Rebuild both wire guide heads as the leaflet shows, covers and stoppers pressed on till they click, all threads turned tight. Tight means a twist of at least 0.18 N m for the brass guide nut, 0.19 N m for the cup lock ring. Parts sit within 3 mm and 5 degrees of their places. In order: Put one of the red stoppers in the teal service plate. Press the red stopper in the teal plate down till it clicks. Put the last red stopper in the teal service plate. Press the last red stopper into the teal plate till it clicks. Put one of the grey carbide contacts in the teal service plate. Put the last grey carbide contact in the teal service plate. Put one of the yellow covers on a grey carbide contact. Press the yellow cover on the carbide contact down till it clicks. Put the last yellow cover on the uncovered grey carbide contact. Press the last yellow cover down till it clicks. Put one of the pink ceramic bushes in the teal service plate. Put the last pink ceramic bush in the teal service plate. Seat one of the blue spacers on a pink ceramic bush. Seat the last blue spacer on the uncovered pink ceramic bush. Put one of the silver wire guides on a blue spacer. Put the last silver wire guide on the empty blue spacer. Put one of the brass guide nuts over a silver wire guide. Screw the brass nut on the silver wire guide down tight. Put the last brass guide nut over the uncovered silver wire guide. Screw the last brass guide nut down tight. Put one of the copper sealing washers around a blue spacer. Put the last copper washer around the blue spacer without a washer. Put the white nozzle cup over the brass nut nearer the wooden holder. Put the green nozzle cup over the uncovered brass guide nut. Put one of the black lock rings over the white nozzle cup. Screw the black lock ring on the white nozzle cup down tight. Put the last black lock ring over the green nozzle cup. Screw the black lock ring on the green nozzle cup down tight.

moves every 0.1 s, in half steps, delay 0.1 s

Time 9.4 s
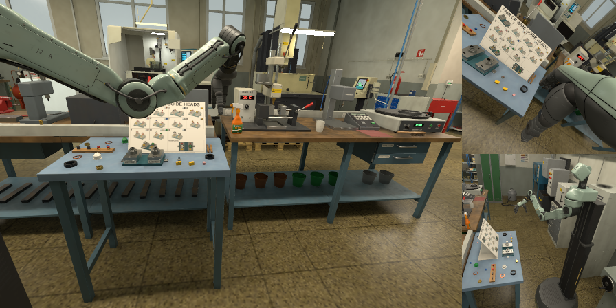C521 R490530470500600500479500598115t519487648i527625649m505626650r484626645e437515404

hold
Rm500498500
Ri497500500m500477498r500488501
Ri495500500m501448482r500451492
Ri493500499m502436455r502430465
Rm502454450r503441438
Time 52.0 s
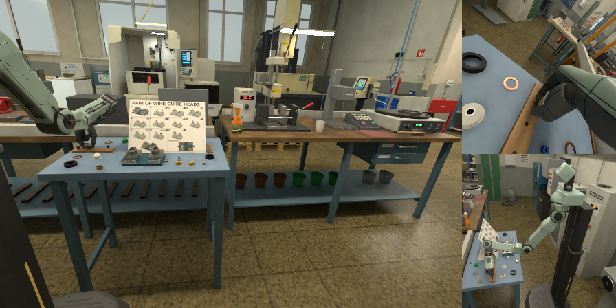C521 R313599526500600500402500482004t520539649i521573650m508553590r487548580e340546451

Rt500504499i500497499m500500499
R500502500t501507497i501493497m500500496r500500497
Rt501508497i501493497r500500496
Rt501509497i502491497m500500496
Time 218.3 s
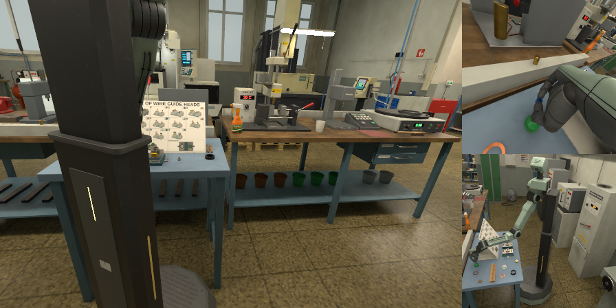C521 R345594576484597516569500572003t522540629i525570631m508553578r487550570e394544481

R470500439500464500500
R474500441498464501500
R479496445498464501500
R482496448500462500500
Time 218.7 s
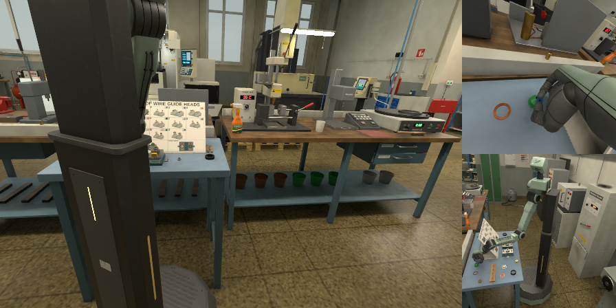C521 R339593563481598510547500588003t522540629i525570631m508553578r487550570e400551470

R484496451501462502500
R489496455499464503500
R494496459499464503500
R497496460498464501500
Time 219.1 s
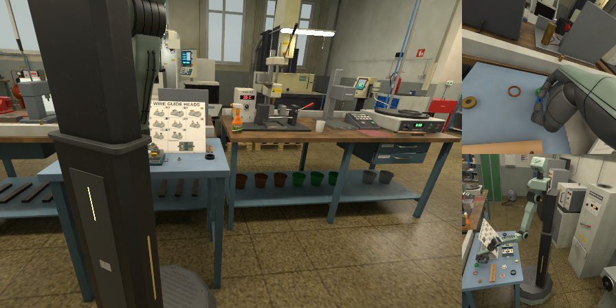C521 R336592552478597505520500598003t522540629i525570631m508553578r487550570e407556462

R500494461498464501500
R501494462499464503500
R503494463499464503500
R508494463499464503500
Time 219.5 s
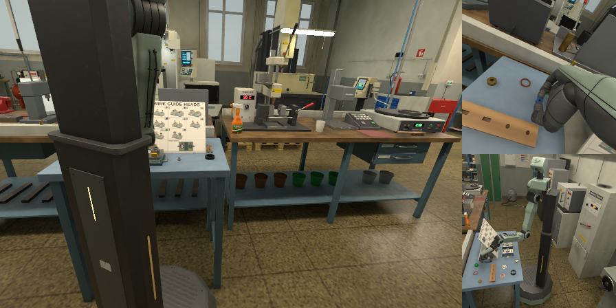C521 R336591543477597498492500600003t522540629i525570631m508553578r487550570e414559457

R512494462499464503500
R514492461499464503500
R518492461498464504500
R524494462498464504500
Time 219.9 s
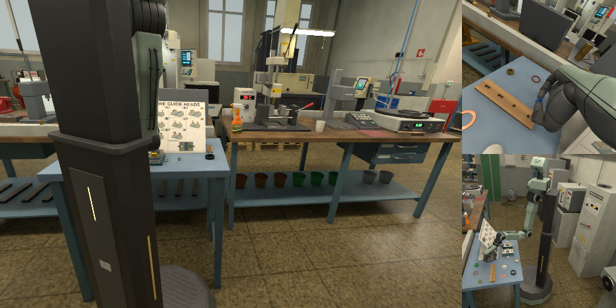C521 R338589534477597492465499594003t522540629i525570631m508553578r487550570e421561452

R528494462497464502500
R533494461497464502500
R540492462497464502500
R547494462497464502500
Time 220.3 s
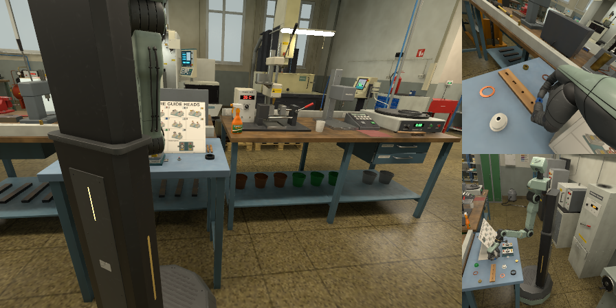C521 R345588525478596484440499580003t522540629i525570631m508553578r487550570e427562447

R553494463497462502500
R557494463495462503500
R563494464495464503500
R567496464496464500500
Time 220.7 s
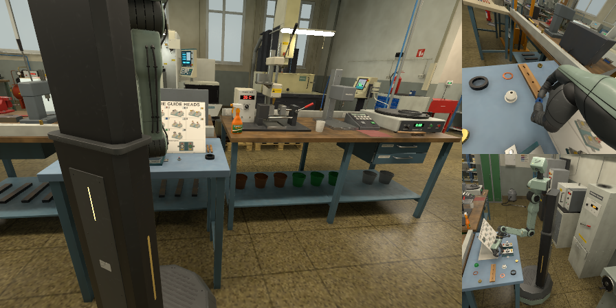C521 R357586516481596477420499560003t522540629i525570631m508553578r487550570e431562443

R567496464495464499500
R567496464495464499500
R567496464493464500500
R565498465493464500500
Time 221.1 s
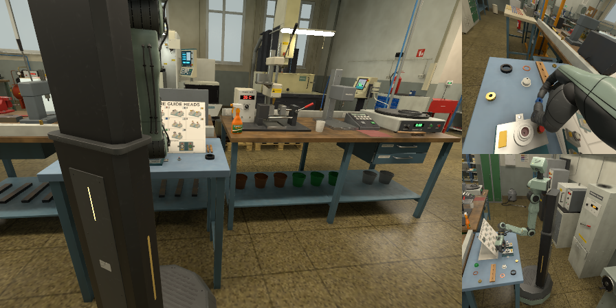C521 R370585509486595472408498540003t522540629i525570631m508553578r487550570e433562441

R555504471495470499500
R541510480496478498500
R523516488496486498500
R510520494
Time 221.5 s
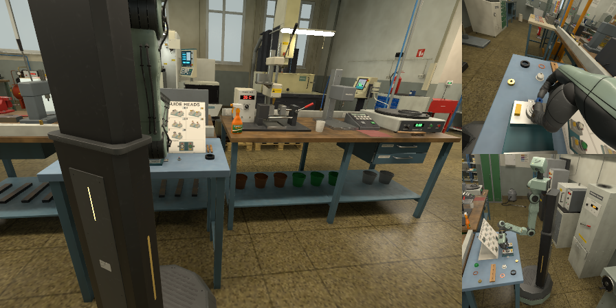C521 R383586502493594467402498517003t522540629i525570631m508553578r487550570e433562441

hold
R500504500498500497500
hold
hold
